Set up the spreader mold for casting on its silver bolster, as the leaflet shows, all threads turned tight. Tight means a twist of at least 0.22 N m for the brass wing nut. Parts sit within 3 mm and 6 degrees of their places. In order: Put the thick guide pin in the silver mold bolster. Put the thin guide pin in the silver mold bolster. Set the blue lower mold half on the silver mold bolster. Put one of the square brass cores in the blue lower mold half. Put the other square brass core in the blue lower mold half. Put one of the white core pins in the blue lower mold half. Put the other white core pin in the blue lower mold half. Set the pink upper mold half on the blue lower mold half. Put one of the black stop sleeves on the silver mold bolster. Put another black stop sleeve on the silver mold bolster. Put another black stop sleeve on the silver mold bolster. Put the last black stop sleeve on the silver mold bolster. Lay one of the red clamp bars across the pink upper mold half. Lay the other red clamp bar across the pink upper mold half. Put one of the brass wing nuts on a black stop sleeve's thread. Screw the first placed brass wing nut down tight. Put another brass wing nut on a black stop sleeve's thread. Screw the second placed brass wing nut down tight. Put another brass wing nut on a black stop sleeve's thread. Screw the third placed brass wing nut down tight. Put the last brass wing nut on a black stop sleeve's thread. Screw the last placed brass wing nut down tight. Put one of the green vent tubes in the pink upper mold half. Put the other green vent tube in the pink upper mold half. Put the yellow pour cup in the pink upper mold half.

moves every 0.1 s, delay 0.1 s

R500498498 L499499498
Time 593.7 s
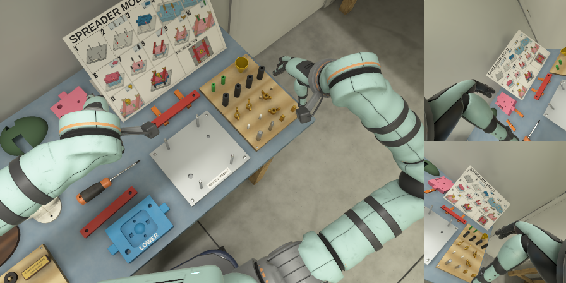C570 R539658337500600500454500589081t513490603i518589604m503590605e600659288 L450651313500600500545500411081t513510603i518411604m503410605e406617242

B499496503
B496485511
L502498499 B493471521
R506500500 B490459530
B488450536
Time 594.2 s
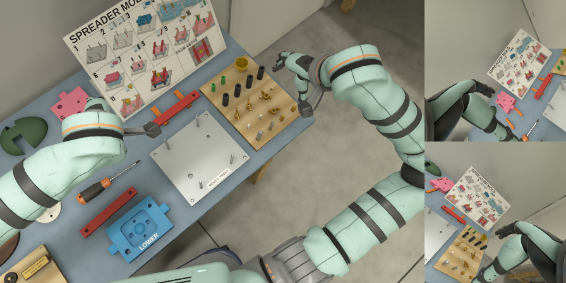C570 R541658342500600500449500586081t513490603i518589604m503590605e606660297 L454651313501600500551500414081t513510603i518411604m503410605e415617240

B488445540
B488444541
B488448538
B489456532
B492466525
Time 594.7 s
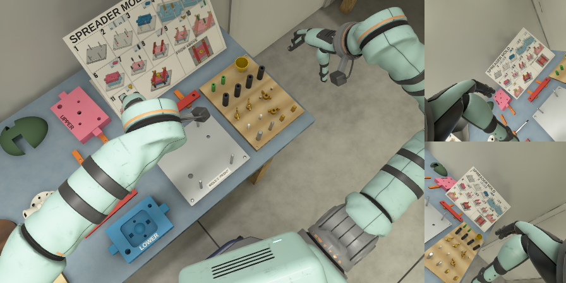C570 R551659357500600499437500578081t513490603i518589604m503590605e619659320 L469651316500600499562500422081t513510603i518411604m503410605e438617236

B495480515
hold
hold
hold
hold
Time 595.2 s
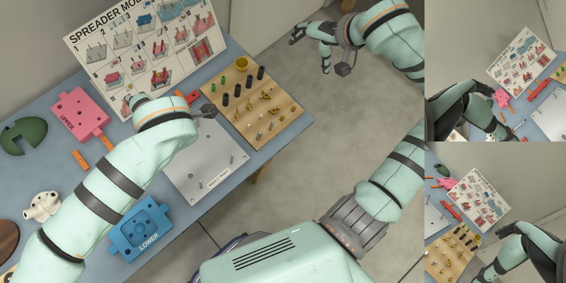C570 R550658358500600500435500576081t513490603i518589604m503590605e621659324 L469651315500600500564500424081t513510603i518411604m503410605e442617236

hold
hold
hold
hold
L498498497
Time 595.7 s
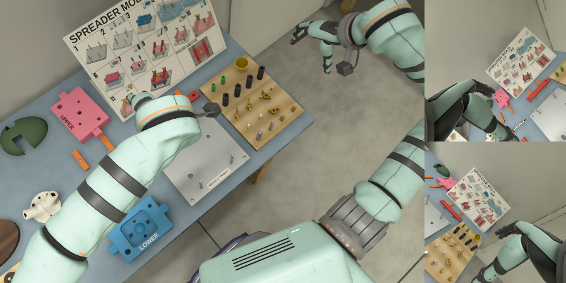C570 R551658359500600500435500576081t513490603i518589604m503590605e622659324 L471651315500600500564500424081t513510603i518411604m503410605e443617236

R500494497e501497499 L500494497e503496500
R503487497e502489497 L502487497e506487497
R503479497501500501500e504479495 L503479497501500501500e508479495
R502474496e504471493 L503474496e509476495
R501472496e503468492 L501472496e508477497
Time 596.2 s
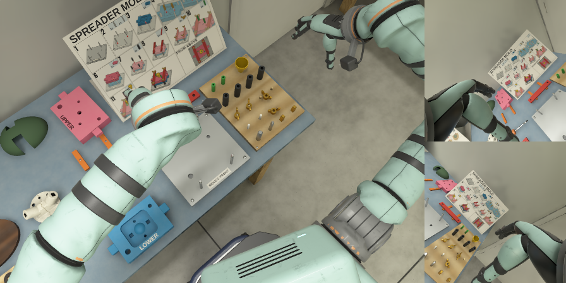C570 R552650358499600500435499576081t513490603i518589604m503590605e623651322 L471642315499600500564501423081t513510603i518411604m503410605e446608233

R499476498e502470493 L499476498e506480498
R499480500e503473494 L498480500e505481499
R499480500e503472493 L498480500e505481499
R499479499e503472493 L499481499e504481499
R500479498500500500500e503472493 L500480498e504481499
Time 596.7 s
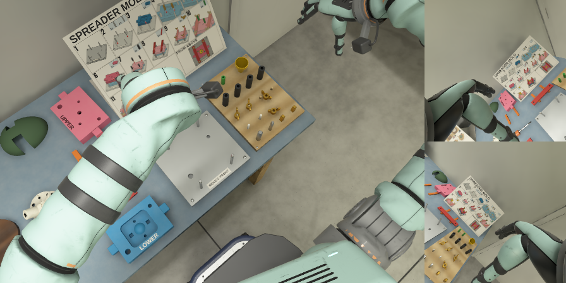C570 R551638359499600500435500576081t513490603i518589604m503590605e624635318 L471630315499600500564501424081t513510603i518411604m503410605e449597232

R500479498e503471493 L499480499e504482500
R499481499e502472493 L499481499e504483501
R499485500e502476495 L498486500500500499500e502485501
R499492500e502484497 L498492500e500490502
R499497499500500500500e501493499
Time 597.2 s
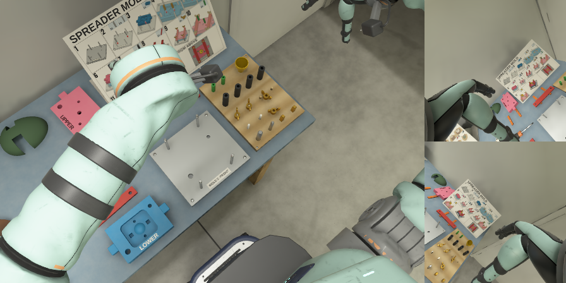C570 R551630359500600500435500576081t513490603i518589604m503590605e626621315 L470623315500600500564500424081t513510603i518411604m503410605e450588231

Re499499501 L500500499500500500500
hold
hold
L500497497
Rm500499500
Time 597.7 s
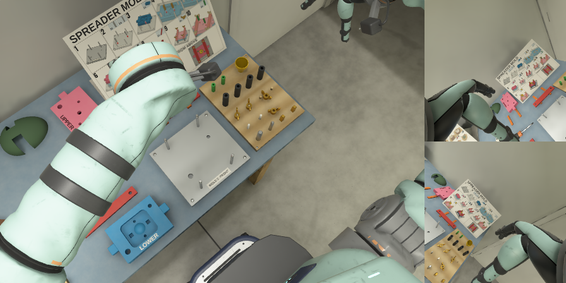C570 R551631359500600500435500576081t513490603i518589604m503590605e626621315 L470623316500600500565500424081t513510603i518411604m503410605e450588231

Ri498500500m500484499
Ri496500500m500463488
Ri496500500m501453468
Ri497500500m502464463
Rm501484473
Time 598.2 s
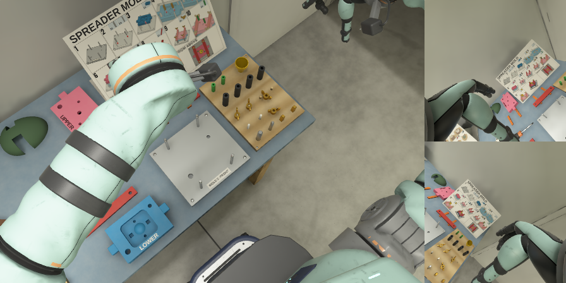C570 R551631359500600500435500576063t513490603i514589604m504541578e626621315 L470623315500600500565500424081t513510603i518411604m503410605e450588231

R500498498m501496488
Rm500499494
Rm500500496 Lm500501500
R499500497500499500500t500506501i500495501m500500497 L499500496500502500500t500494501i500506501m500506500
R497504495500496500500t500511501i500489501 L497504494500505500500t500489501i500511501m500512500
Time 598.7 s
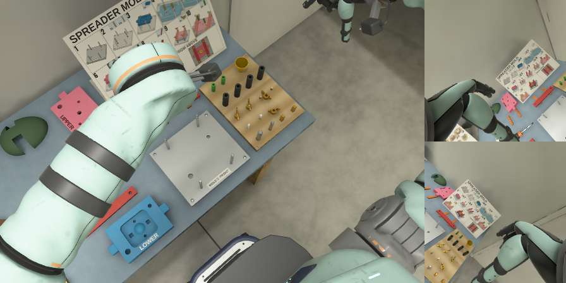C570 R551631359500600500435500576059t513491604i513587604m505537563e626621315 L470623315500600500564500423081t513509604i518413605m503412605e450588231

R495516493500493500500t500512501i500487501 L493516490500509500500t500488501i500512501m500512500
R492533491500490500500t500512500i500487500 L490533486500514500500t500488500i500511500m500512500
R490544489500487500500t500512500i500487500 L488543483500517500500t500489500i500511500m500512500
R490547488500486500500t500512500i500488500e505543509 L487546483500517500500t500498500i500501500m500501500
R490547489500487500500t500504500i500497500e501544509 L488546483500517500500t500493500i500504500m500503500
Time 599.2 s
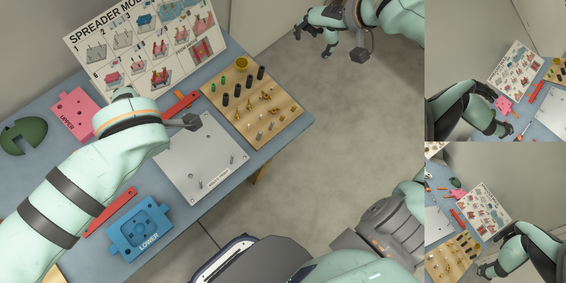C570 R547650355500600500421500561029t513510605i513567605m505537562e628637319 L465642309499600500542501409050t513493605i518429606m504430605e433599225

R491547489500487500500t500507499i500494499m500500498e501542505 L489547482499517499500t500496500i500504500m500504500e483519493
R491547488500486500500t500502500i500498500m501500500 L489547482499518499500i500504500m500505500e470536485
R491547488500486501500t500503500m500500501 L488546481500518499500i500501500m500501500
R490548488500487501500t500502500i500497500m500500501 L486547482500517500500t500493499i500504499m500502499
R490548488500487500500t500508499i500491499m500500498 L487547483500517500500t500499500i500501500m500501500
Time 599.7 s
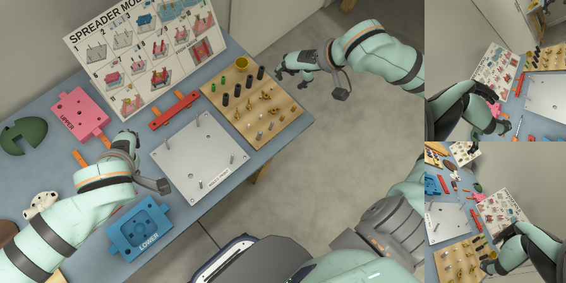C570 R541677349499600500408499540022t513515604i513562605m505537563e628661320 L459668300499600500509500400042t513488605i518433605m504432605e417618216

R491547489500487500500t500502500i500498500m500500499e492542495 L488547483500517499500t500496500i500504500m500503500
R491547489500487500500t500499500i500503500m500500501e490543493 L489547483500518499500t500502500i500499500m500500501
R491547489500487500500m500500501e490540490 L489546483500518500500t500502500
R490547489501486500500m500500501e489538488 L488545484500517500500m500499500
R491547489501487500500e488536487 L490539486500513500500
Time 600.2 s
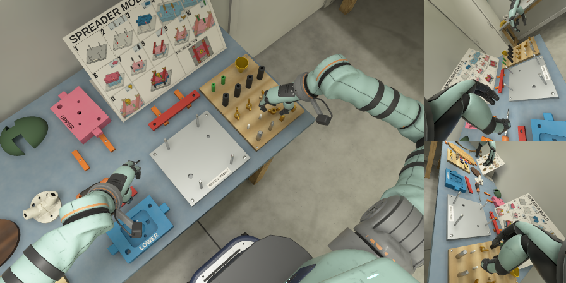C570 R536704344499600500401499515021t513516604i513562605m505537562e623683315 L452695291500600500476500403041t513487604i518434605m504433606e410638206

R491545490500488500500e488532487 L494528490500508500500
R493537492500490500500e489525489 L498515495500505500500
R497526495500494500500 L500505498
R499515497
hold
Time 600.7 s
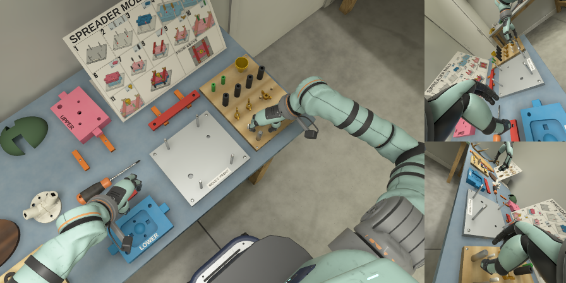C570 R533723341499600499400499500021t513516604i513563605m505537562e619695309 L451703289500600500468500405041t513488604i518434605m504433605e409643204

R500499498
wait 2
L500498499
hold
R501496499
hold
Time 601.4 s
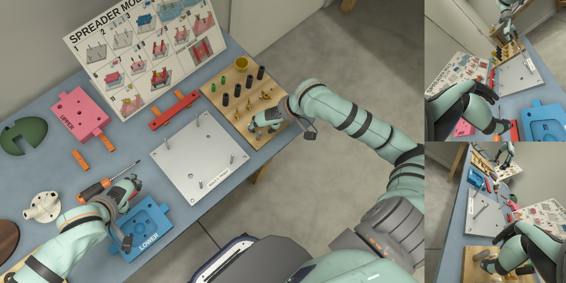C570 R533723341499600499400499500021t513516604i513563605m505537562e619694309 L451703289500600500468500405041t513488604i518434605m504433605e409643204

hold
R500499499t500501500
R499503499500499500500t500505500i500496500
R498507499
R498510500500499501500t500504500
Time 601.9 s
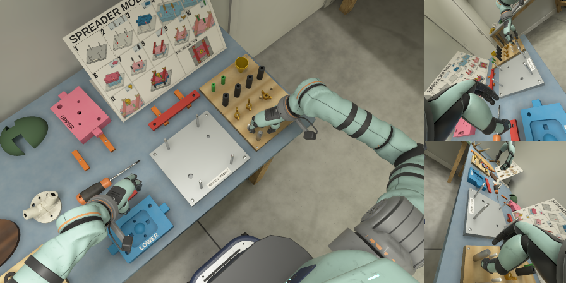C570 R532724341499600499400499499017t513519604i513560605m505537562e618695309 L451703289500600500468500405041t513488604i518434605m504433605e409643204

R500512500t500503500i500497500
R500510499t500503500i500497500
R500506499t500503500i500497500
R500502499t500503500i500497500
Rt500504500i500497500
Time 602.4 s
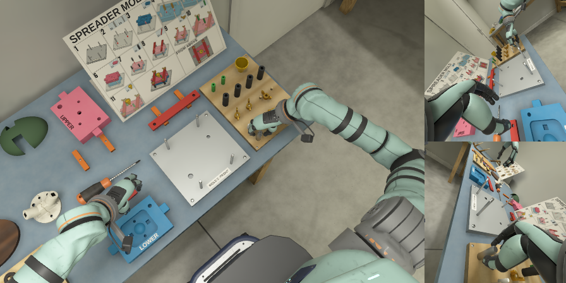C570 R532729341498600499400498499011t513523604i513556605m505537562e617698307 L451703289500600500468500405041t513488604i518434605m504433605e409643204

Ri500497500
Rt500503500i500497500
Rt500503500i500496500
R501497499t500503500
R500489499t499504500i500496500
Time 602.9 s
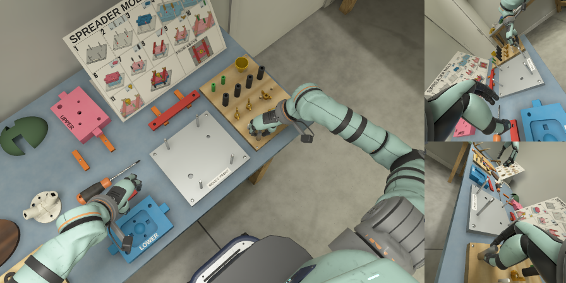C570 R532729341498600499400498499004t513527604i513552605m505537562e617698307 L451703289500600500468500405041t513488604i518434605m504433605e409643204

R498479498t500501500i500499500e500493509
R488471492t500505498i500495498m500500498e494491515
R476468485t501509497i501491497m500500497e487491520
R466475478t501511497i502490497e477496521
R458486474500500500500t499497501i499503501m500500502e468504519
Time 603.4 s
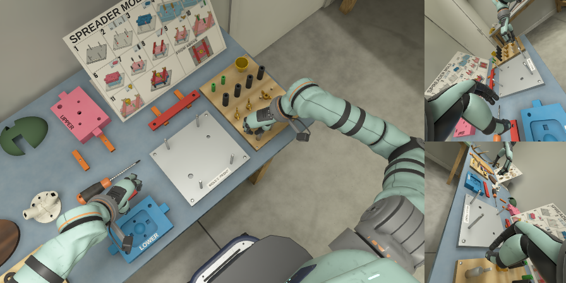C570 R522716335498600500400498499000t514535602i514544603m505537560e612694315 L451703289500600500468500405042t513488604i518434605m504433605e409643204

R454493472t499498502i499502502e460509516
R453496471t499500502i499501502e456512512
R453497470i500497501e453512508
R454498471t500505500i501495500e452511505
R458502473t501504499i501495499m500500499e455511500
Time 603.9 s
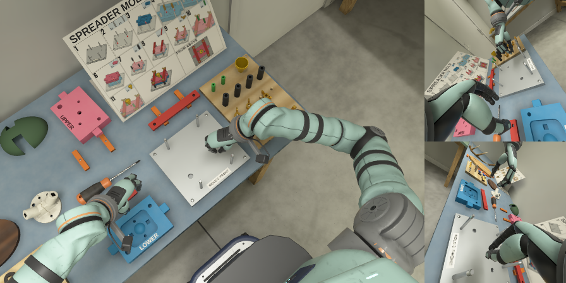C570 R497715320499600500400499499000t512534605i514545606m505537563e588699322 L451703289500600500468500405042t513488604i518434605m504433605e409643204

R474503483t501509497i502491497m500500498
R492500494t501507498i501493498m500500497
Rt500505498i500495498m500500497
R502498500500500500500i500495498m500500497
R504495501t500502499i500498499m500500499
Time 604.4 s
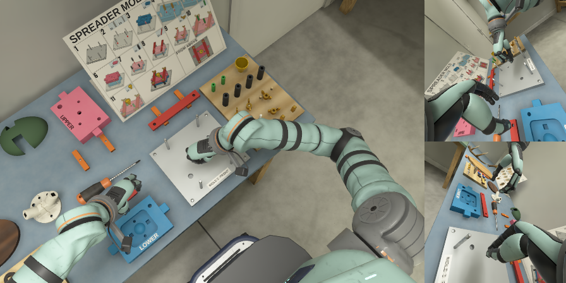C570 R490716316499600500400499499000t512534605i514542605m505537559e581701322 L451703289500600500468500405042t513488604i518434605m504433605e409643204

R508489504t500493500i499509501m500500501
R519490511t501484500i499519501m500500503
R534497519t501482500i499520501m500500504
R544502524i499517499e545495492
R547504526i500508499e545495488
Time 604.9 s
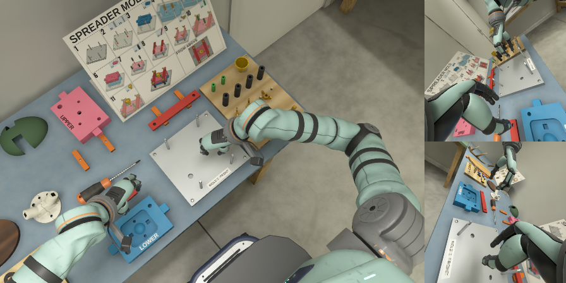C570 R504713324498600500400498499019t513517605i513561606m505537562e595697322 L450703289500600500468500405042t513488604i518434605m504433605e409643204

R547505527500501500500t500498499i500503499e544493487
R546506527i500499500e541491486
R543508525i500499500e535492484
R540510523e528494484
R531512517e518500486
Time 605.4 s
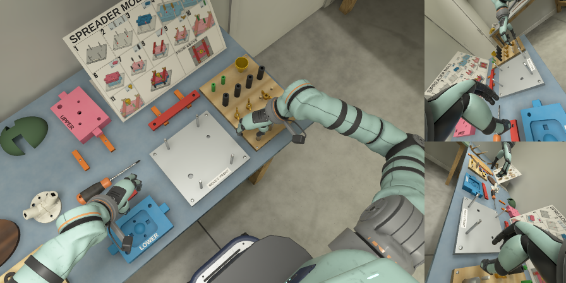C570 R528718338498600499400498499022t513515604i513563606m505537563e616693313 L451703289500600500468500405042t513488604i518434605m504433605e409643204

R517515509
R507512503
hold
R500500499
hold
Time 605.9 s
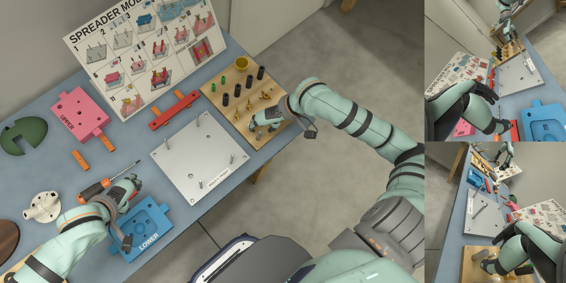C570 R532723341498600500400498500022t513515604i513563606m505537563e619695310 L451703289500600500468500405042t513488604i518434605m504433605e409643204

hold
hold
R499502498t500503501i500495500
R499506498t500504501i500494500
R499510498t500504500i500494499
R500512499t500505500i500493500
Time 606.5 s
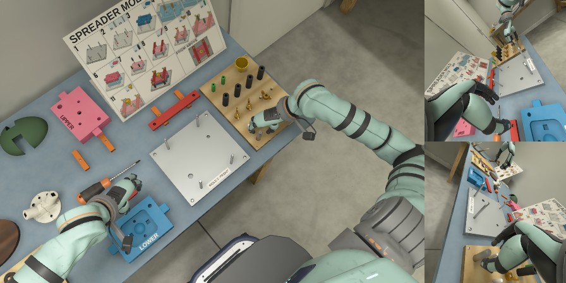C570 R532726341498600499400498500016t513518605i513557606m505537563e618696309 L451703289500600500468500405042t513488604i518434605m504433605e409643204

R500510499t500505500
R500506499i500495500
R500502499t499505500i500494500
Rt499505500i500494500
Rt500505500i501494500
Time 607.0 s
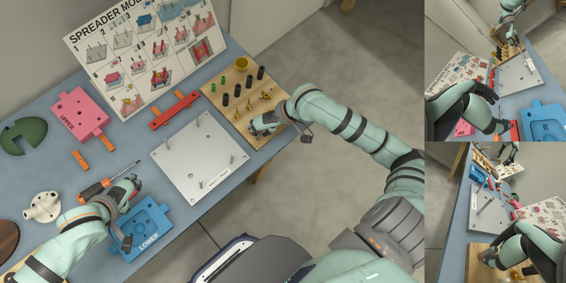C570 R532730341498600499400498500005t513525605i513549606m505537563e617698307 L451703289500600500468500405042t513488604i518434605m504433605e409643204

Rt500502499i500497499
Rt500506498i501492497m500500499
Rt501512496i502487495m500500497
Rt502516495i503484494
R501495499i503485494m500500497
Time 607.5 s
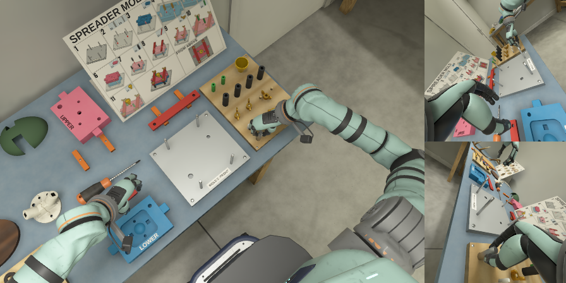C570 R532730341498600499400498500003t513526604i514547606m506537560e617698307 L451703289500600500468500405042t513488604i518434605m504433605e409643204

R501492499t502516495m500500497
R500494499
Rm500500497
R500497499
hold
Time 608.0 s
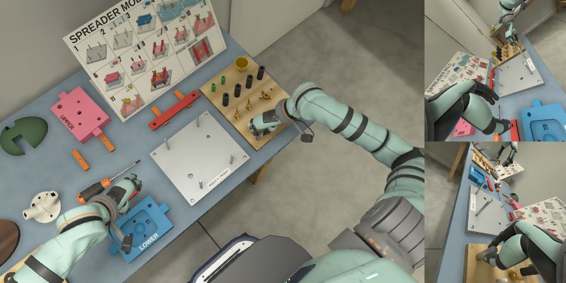C570 R532728341498600499400498500003t512527604i516547606m506537556e618697308 L451703289500600500468500405042t513488604i518434605m504433605e409643204

R500497499t503516495m500500498
R500489498
R497479496
R485474490t504515495m500501498e491492515
R473473483e481495520
